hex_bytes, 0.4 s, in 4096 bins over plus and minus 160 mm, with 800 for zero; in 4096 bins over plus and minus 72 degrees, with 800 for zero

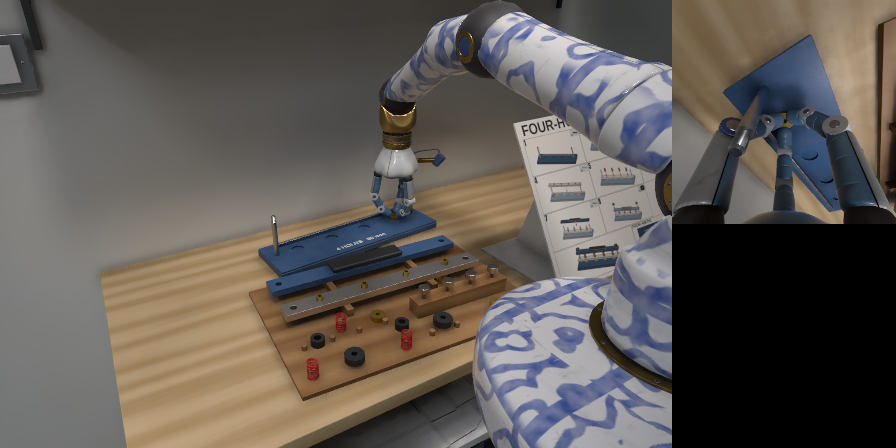R 114 453 969, -1 100 1, -48 1 -88, 9, tips 0 -10 144, 13 4 145, -12 8 145. Base. Camera 488, -2 44 90, 100 4 0

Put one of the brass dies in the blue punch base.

800800800800800800C7180067489498C8EF8D467D8DF8D8800800800
